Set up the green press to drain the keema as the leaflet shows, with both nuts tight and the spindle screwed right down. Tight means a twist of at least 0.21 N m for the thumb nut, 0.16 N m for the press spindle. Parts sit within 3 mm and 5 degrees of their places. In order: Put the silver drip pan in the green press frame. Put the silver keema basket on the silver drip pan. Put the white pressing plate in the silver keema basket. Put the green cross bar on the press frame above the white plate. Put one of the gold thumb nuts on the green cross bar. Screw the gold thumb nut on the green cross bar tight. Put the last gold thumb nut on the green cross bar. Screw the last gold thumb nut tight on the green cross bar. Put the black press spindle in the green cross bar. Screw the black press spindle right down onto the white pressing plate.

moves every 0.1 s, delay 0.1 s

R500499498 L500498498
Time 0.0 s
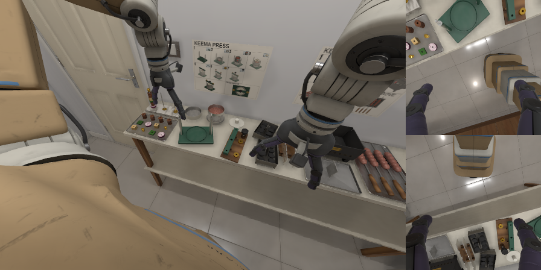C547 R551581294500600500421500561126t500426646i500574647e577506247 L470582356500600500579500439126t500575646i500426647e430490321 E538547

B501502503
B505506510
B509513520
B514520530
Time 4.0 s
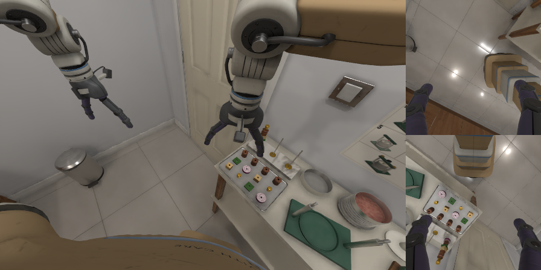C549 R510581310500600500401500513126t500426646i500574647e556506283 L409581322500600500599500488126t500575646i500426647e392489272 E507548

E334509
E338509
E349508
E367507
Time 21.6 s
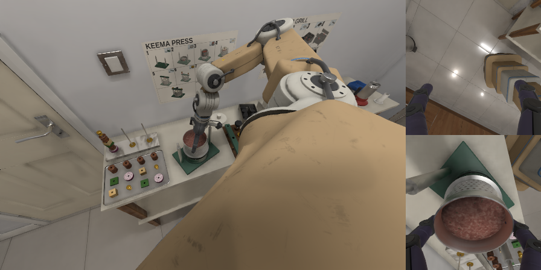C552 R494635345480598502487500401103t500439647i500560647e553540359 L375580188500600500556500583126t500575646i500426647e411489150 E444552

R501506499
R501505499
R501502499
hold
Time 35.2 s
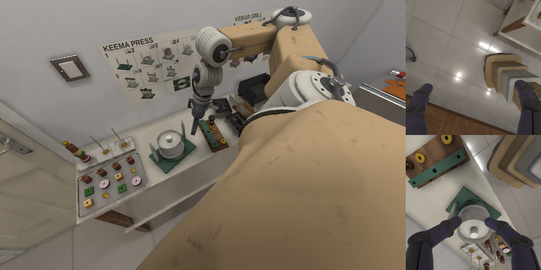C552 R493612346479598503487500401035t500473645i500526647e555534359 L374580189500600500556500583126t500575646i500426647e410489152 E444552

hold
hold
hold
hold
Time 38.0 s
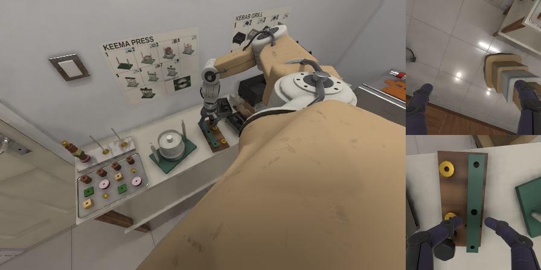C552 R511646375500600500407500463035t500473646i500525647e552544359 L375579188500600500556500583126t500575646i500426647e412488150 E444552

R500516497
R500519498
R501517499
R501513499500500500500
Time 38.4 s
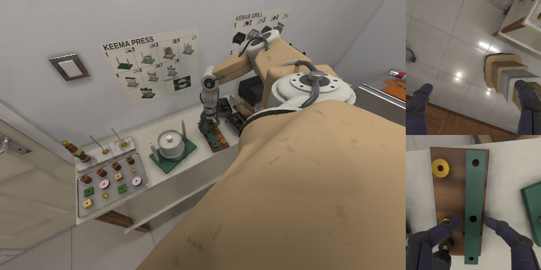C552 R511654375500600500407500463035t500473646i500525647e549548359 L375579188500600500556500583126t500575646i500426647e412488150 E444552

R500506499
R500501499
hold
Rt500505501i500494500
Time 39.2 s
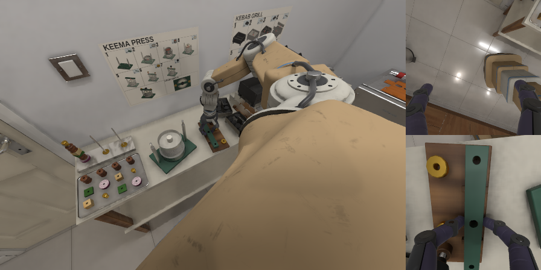C552 R511656375500600500407500463025t500479646i500521647e548549359 L375579188500600500556500583126t500575646i500426647e412488150 E444552

Rt500523489i500467483
Rt500532483i500457472
Ri500458474
Ri500458474
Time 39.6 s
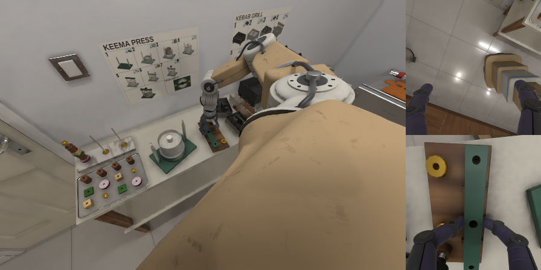C552 R511657375500600500407500463021t500481645i500519646e548549359 L375579188500600500556500583126t500575646i500426647e412488150 E444552

hold
hold
R500489498500499500500
R500479499500497500500
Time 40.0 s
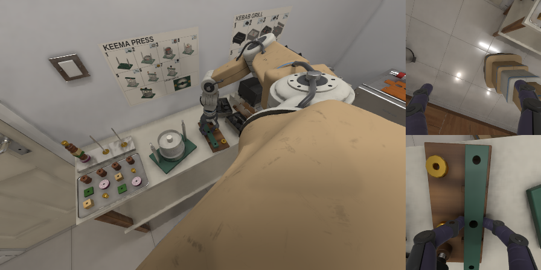C552 R511655374500600500407500463021t500481645i500519646e548548359 L375579188500600500556500583126t500575646i500426647e412488150 E444552

R500464499500493500500
R501453499500488500500
R501445499500485500500
R500444499500484500500
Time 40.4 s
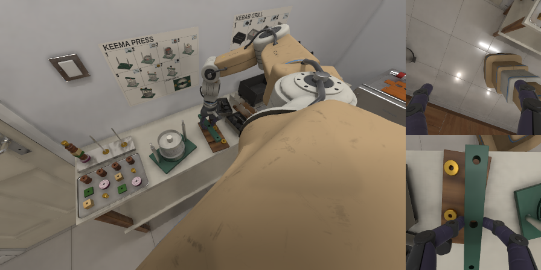C552 R511638375499600500414500449021t500481645i500519646e555541358 L375579188500600500556500583126t500575646i500426647e412488150 E444552

R499445498500483499500e506481499
R496446496500481499500e500478499
R486451491499474499500e488473501
R475458484499466499500e477470502
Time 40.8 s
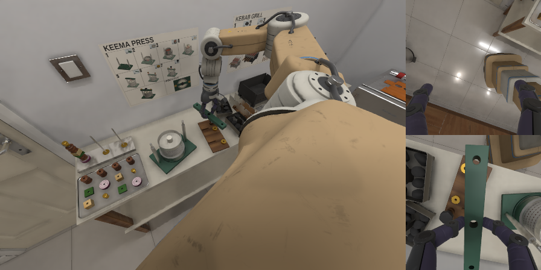C552 R508617373499600500432500426021t500481645i500519646e556533358 L374580188500600500556500583126t500575646i500426647e411488150 E444552

R465472478500460499500e467475503
R458485474500457500500e460481502
R455494471500457500500e454485500
R456497472500458500500
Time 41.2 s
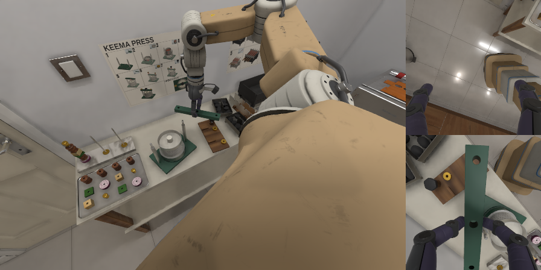C552 R491610363500600500487500401021t500481645i500519646e541524358 L375580188500600500556500583126t500575646i500426647e412488150 E444552

R456497472499459500500
R456498472499458501500
R457502472500458501500
R460505475500460501500
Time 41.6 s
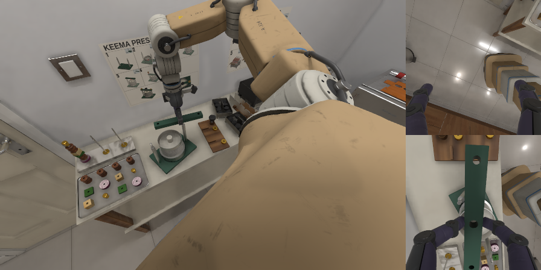C552 R473611352500600500546500411021t500481645i500519646e522521356 L375580188500600500556500583126t500575646i500426647e412488150 E444552

R472509481500468501500e465499488
R485511489500479501500e480502493
R496507496500490501500
hold
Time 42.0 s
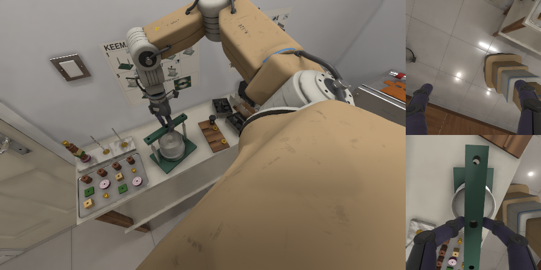C552 R464615347500600500573500432021t500481645i500519646e513522353 L375580188500600500556500583126t500575646i500426647e412488150 E444552

hold
hold
hold
Rt500530485i500457473
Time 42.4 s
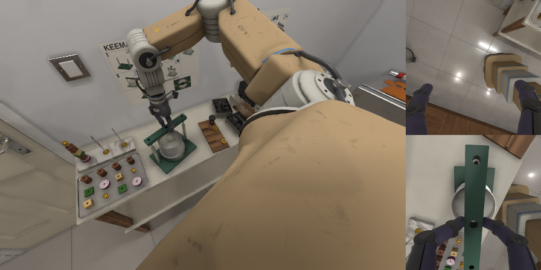C552 R464615347500600500573500432021t500481645i500519646e513522353 L375580188500600500556500583126t500575646i500426647e412488150 E444552

R501498500
R502498500
R502498500
hold
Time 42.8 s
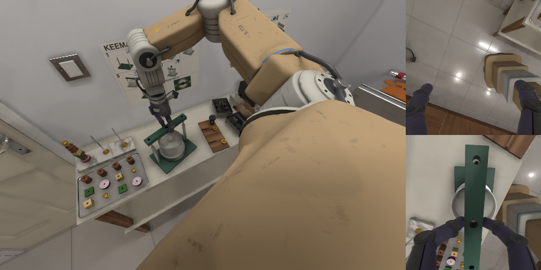C552 R464615347500600500573500432021t500481645i500519646e513522353 L375580188500600500556500583126t500575646i500426647e412488150 E444552

hold
R501500500
R501502500
R502502499
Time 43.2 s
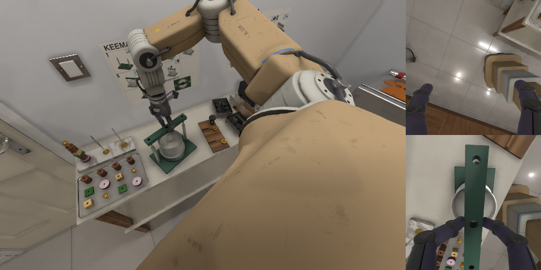C552 R464616348500600500573500432021t500481645i500519646e513522353 L375580188500600500556500583126t500575646i500426647e412488150 E444552

R502501499
R502502499
R501502499
hold
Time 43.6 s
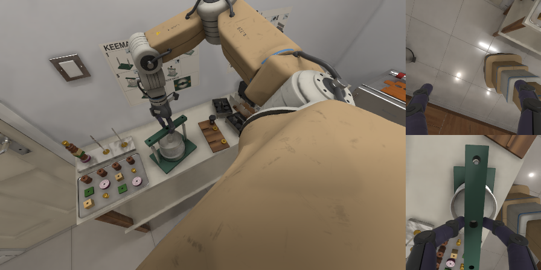C552 R464618347500600500573500432021t500481645i500519646e513523353 L375580188500600500556500583126t500575646i500426647e412488150 E444552

hold
hold
R502502500
R502506500
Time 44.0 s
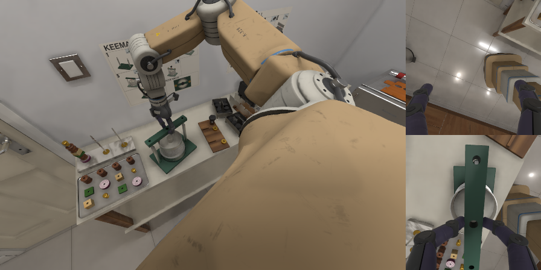C552 R464618348500600500573500432021t500481645i500519646e513524353 L375580188500600500556500583126t500575646i500426647e412488150 E444552

R501509499
R501510499
R501510500
R502508500
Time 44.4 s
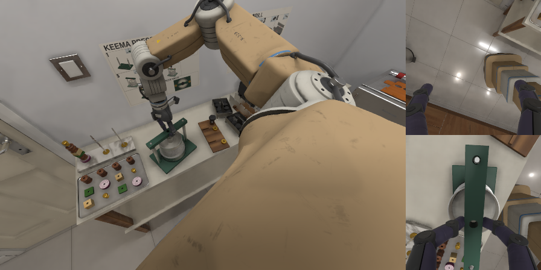C552 R464623348500600500573500432021t500481645i500519646e512527353 L375580188500600500556500583126t500575646i500426647e412488150 E444552

hold
R501499499
hold
hold
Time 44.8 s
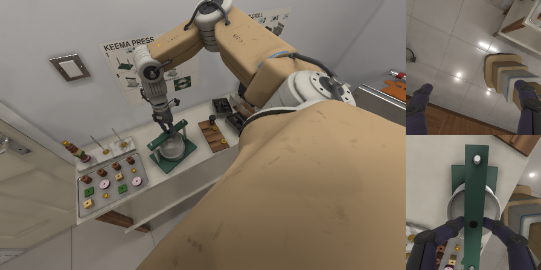C552 R464624347500600500573500432021t500481645i500519646e511528353 L375580188500600500556500583126t500575646i500426647e412488150 E444552

R501499499t500516494i500476489
Rt500499500i500499500
Rt500498500i500502500
Rt500496500i500504500
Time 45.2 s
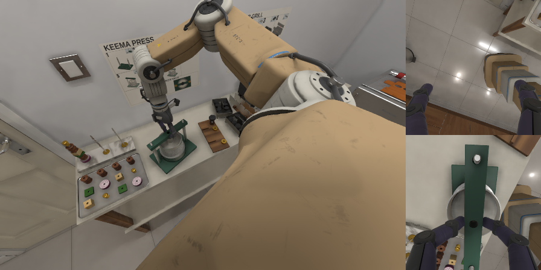C552 R464624347500600500573500432025t500479646i500520647e511528353 L375580188500600500556500583126t500575646i500426647e412488150 E444552

Rt500495500i500506500
Rt500494500i500506500
R502499500t500497500i500504500
Ri500501500
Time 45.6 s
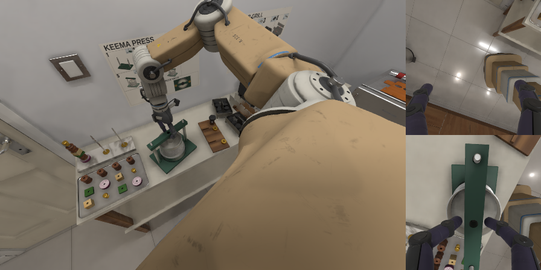C552 R464625347500600500573500432037t500473646i500526647e511528353 L375580188500600500556500583126t500575646i500426647e412488150 E444552

R502495500
R501487500
R503474500
R506461500500501500500
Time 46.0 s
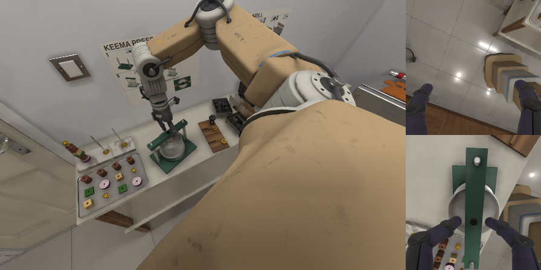C552 R465619348500600500573500432036t500473646i500526647e513525354 L375580188500600500556500583126t500575646i500426647e412488150 E444552

R518463503t500499500i500501500
R535482507500501499500
R546501510500502499500e537501510
R550514511e540508510
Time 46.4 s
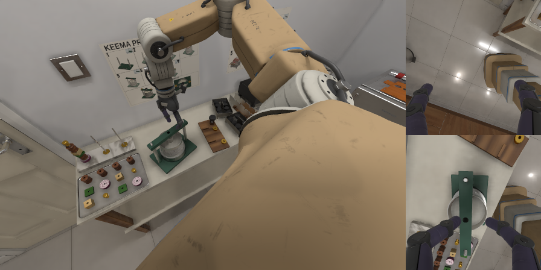C552 R477611350500600500572500430038t500472646i500527647e526520357 L375580188500600500556500583126t500575646i500426647e412488150 E444552

R548520510499501500500
R549522510499501500500
R549522510
R548522509500501499500
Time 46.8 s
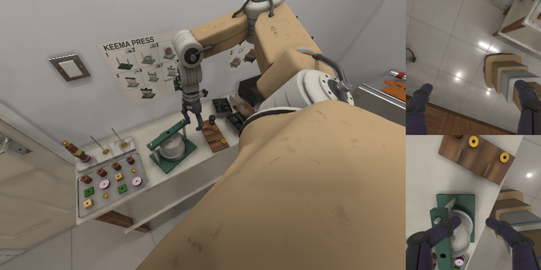C552 R497620355499600499571500429038t500472646i500527647e545527359 L375580188500600500556500583126t500575646i500426647e412488150 E444552

R548522509501502499500
R548521510e545523494
R547522510500501500500e543523489
R546524510500501500500e538518487
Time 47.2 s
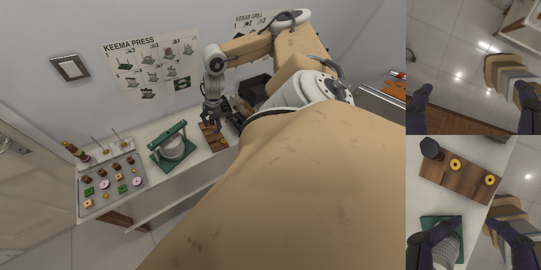C552 R517630359500600499569500428038t500472646i500527647e564537356 L374580188500600500556500583126t500575646i500426647e411489150 E444552

R541528508501501500500i500501500e528514488
R534534506501502500500e517511492
R523533504e505508497
R513527502e497506500
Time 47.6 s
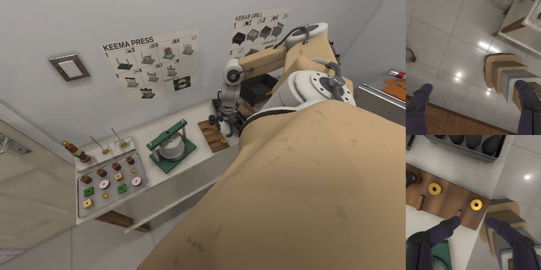C552 R530644362500600499568499427039t500472646i500528647e572541352 L374579189500600500556500583126t500575646i500426647e411488150 E444552

R505515500e495503501
R501505499e497501500
Re498501499
hold
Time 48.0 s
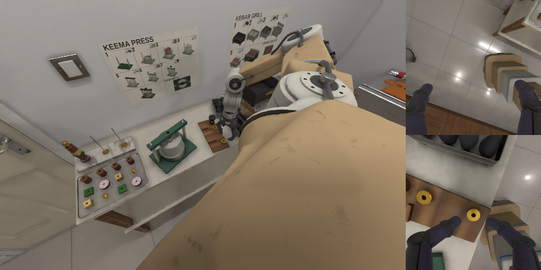C552 R532649362500600500568500427039t500472646i500528647e571542353 L374580188500600500556500583126t500575646i500426647e411488150 E444552

hold
hold
hold
hold
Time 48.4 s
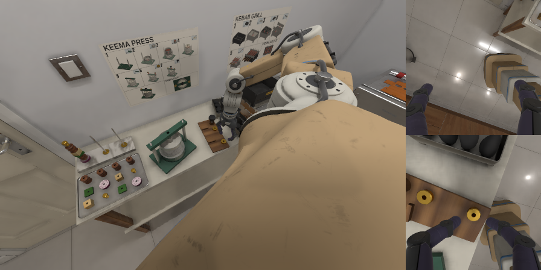C552 R532649363500600500568500427039t500472646i500528647e571543353 L374580188500600500556500583126t500575646i500426647e411488150 E444552

R500499498
hold
hold
R500498498
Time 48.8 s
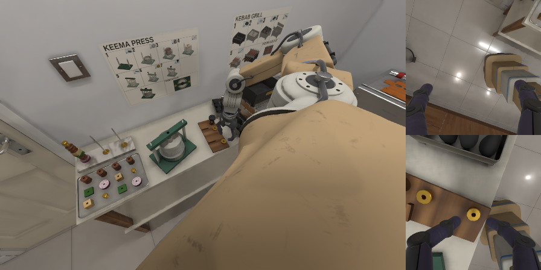C552 R532649362500600500568500427039t500472646i500528647e571543353 L374580188500600500556500583126t500575646i500426647e411488150 E444552

hold
R500499499
R499504498
R499509496500499500500
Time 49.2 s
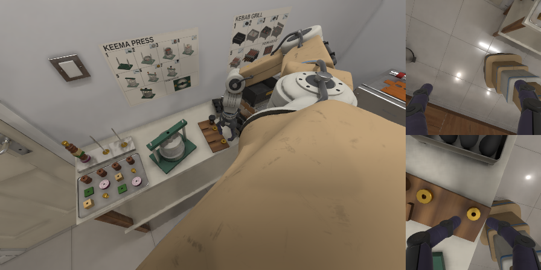C552 R531649362500600500568500427039t500472646i500528647e571543353 L374580189500600500556500583126t500575646i500426647e411488150 E444552

R498515497500498500500
R499519498
R500517498
R501512498e494508501
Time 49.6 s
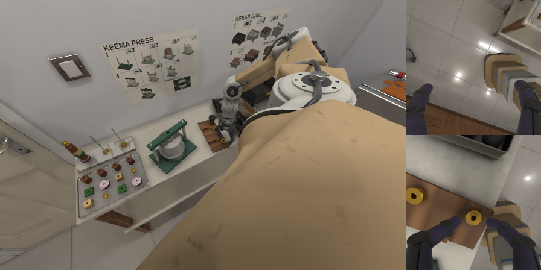C552 R531657361500600499569499428039t500472646i500528647e566545355 L374580188500600500556500583126t500575646i500426647e411488150 E444552

R501506499
hold
hold
R500498499t500505500i500494500
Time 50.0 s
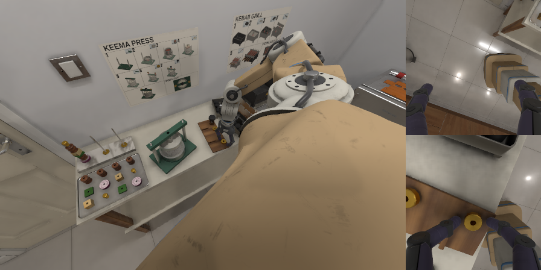C552 R531659361500600500569500428039t500472646i500528647e565547355 L374580188500600500556500583126t500575646i500426647e411488150 E444552

Rt500501500i500497499
Rt500508498i500487496
Rt500504500i500495500
Rt500503501i500498501
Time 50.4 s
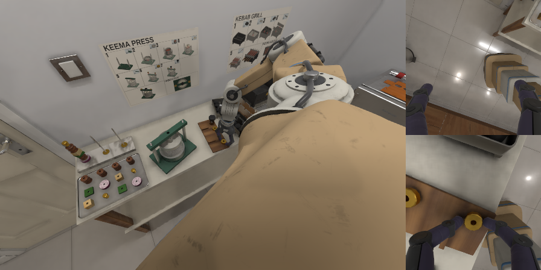C552 R531659361500600500569500428025t500478645i500520645e565547355 L374580188500600500556500583126t500575646i500426647e411488150 E444552

Rt500501500i500498500
Rt500509497i500485495
Rt500517493i500474489
Rt500519492i500473487
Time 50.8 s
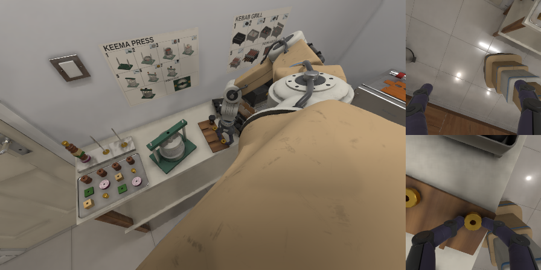C552 R531659361500600500569500428022t500479645i500518645e565547355 L374580188500600500556500583126t500575646i500426647e411488150 E444552

Rt500521491i500472487
Rt500521492
hold
Rt500520492
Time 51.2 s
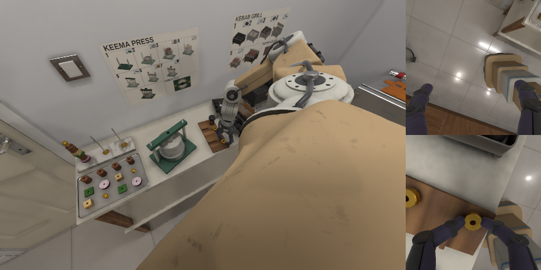C552 R531659361500600500569500428021t500480645i500518645e565547355 L374580188500600500556500583126t500575646i500426647e411488150 E444552

R500497499
R500489499500498500500
R500479499500495500500
R498464499500487500500
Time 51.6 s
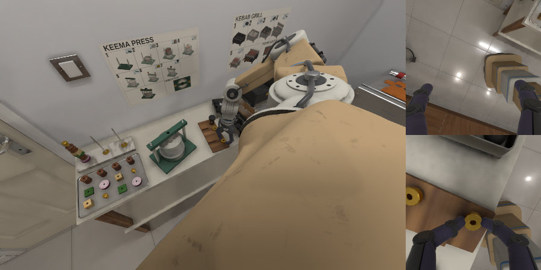C552 R531655361500600500572500430021t500480645i500518645e568545354 L374580188500600500556500583126t500575646i500426647e411488150 E444552

R494452499500478500500
R485449499500469500500
R474451500500462499500
R464460501500458499500
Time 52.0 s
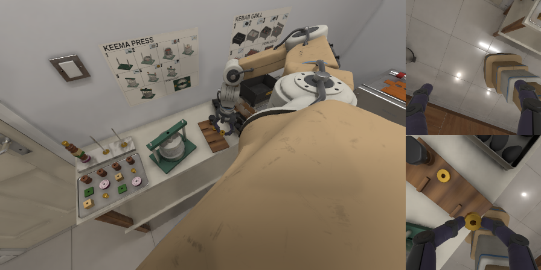C552 R524635362500600500594500465021t500480645i500518645e571541353 L374580189500600500556500583126t500575646i500426647e411488151 E444552

R456466501500455499500
R452469500500453499500e455487515 Le500500501
R451470500499454500500e451478512 Le500500501
R451470500500454500500e448469507
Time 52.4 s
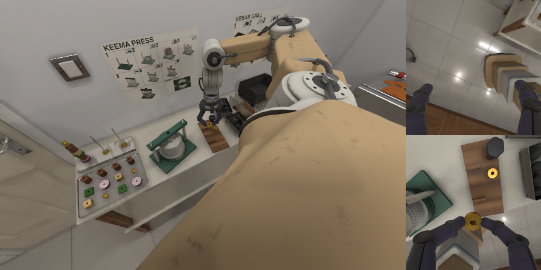C552 R505622362500600500595500531021t500480645i500518645e554535358 L374580188500600500556500583126t500575646i500426647e412488150 E444552

R453471501500455500500e451471503
R452471501500454500500e449471498
R454473501500456500500e452472494
R464478500500466501500e463480493
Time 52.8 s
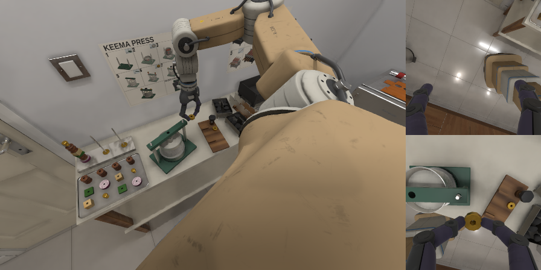C552 R485611363501600500557500582021t500480645i500518645e535523358 L375580188500600500556500583126t500575646i500426647e412488150 E444552

R476484500500477501500e475488494
R490492499500489500500
R498497499500496500500
hold
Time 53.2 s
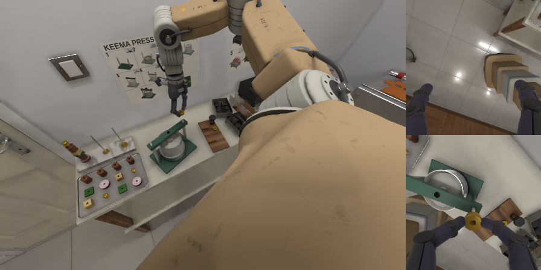C552 R479607363501600500538500592021t500480645i500518645e529519357 L375580188500600500556500583126t500575646i500426647e412488150 E444552

R502499500
R501500500
R501504500
R502510499
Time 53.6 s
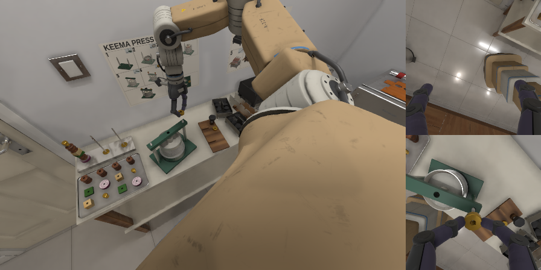C552 R479608364500600500538500592021t500480645i500518645e529520357 L375580188500600500556500583126t500575646i500426647e412488150 E444552

R503516499
R503519500
R502516500
R501510499
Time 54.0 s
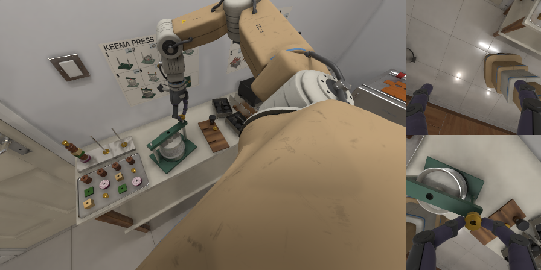C552 R479616364501600500538500592021t500480645i500518645e528524358 L375580188500600500556500583126t500575646i500426647e412488150 E444552

R501506499
R501505499
hold
hold
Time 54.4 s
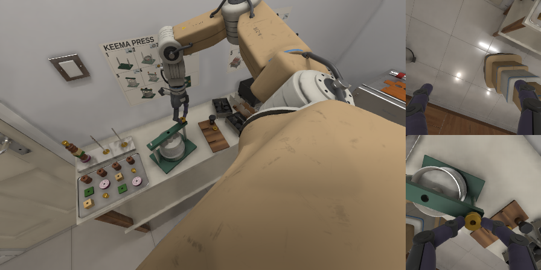C552 R479618364501600500538500592021t500480645i500518645e527525358 L375580188500600500556500583126t500575646i500426647e412488150 E444552

hold
R501500500500523500500
R501500500500546500500
R501499500501556500500
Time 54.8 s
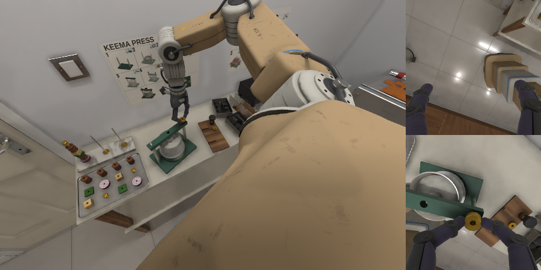C552 R479618364501600500565500576021t500480645i500518645e528526358 L375580188500600500556500583126t500575646i500426647e412488150 E444552

R501499499501558500500
R501500499501558500500e500505501
R501500500500557500500
R501500500500557500500e496498499
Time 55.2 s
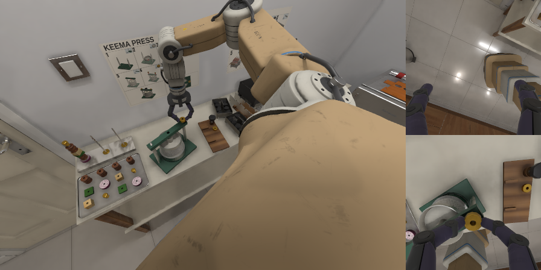C552 R479619364500600500600500503021t500480645i500518645e528529359 L375580188500600500556500583126t500575646i500426647e412488150 E444552

R501500500501557500500
R501499500501558500500
R501500500500557500500e496500499
R500500500500558500500
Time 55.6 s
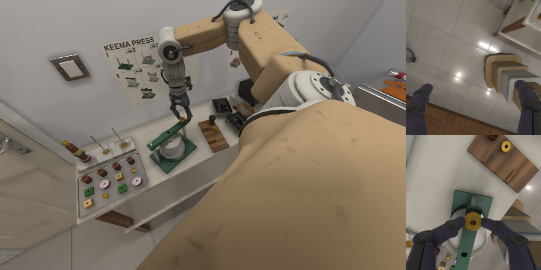C552 R479619364500600500570500429021t500480645i500518645e528529359 L375580188500600500556500583126t500575646i500426647e412488151 E444552

R500499500501557500500
R501500500501557500500e498500500
R501500500500557500500
R500500500500557500500e498501500
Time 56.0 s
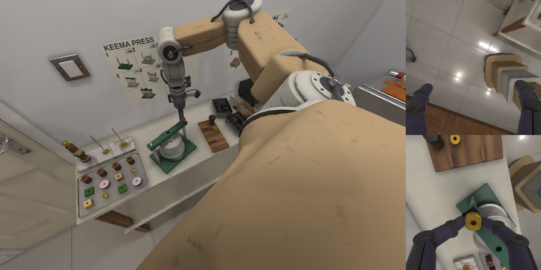C552 R479619364500600500495500400021t500480645i500518645e528529359 L374580188500600500556500583126t500575646i500426647e412488151 E444552

R501500500500557500500e497498499
R501499500501557500500
R501500500501556500500
R501500500500557501500e497499499
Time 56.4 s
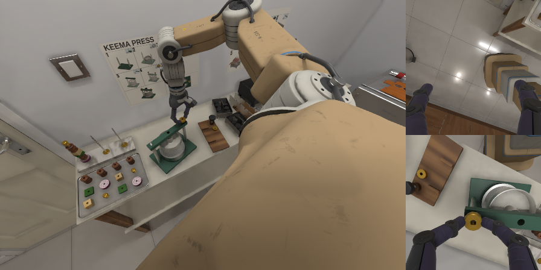C552 R479619364501600500423501436021t500480645i500518645e528529359 L375580188500600500556500583126t500575646i500426647e412488150 E444552

R501499500500558501500
R501500500500556500500
R501500500500556500500e496498499
R501500500500557500500
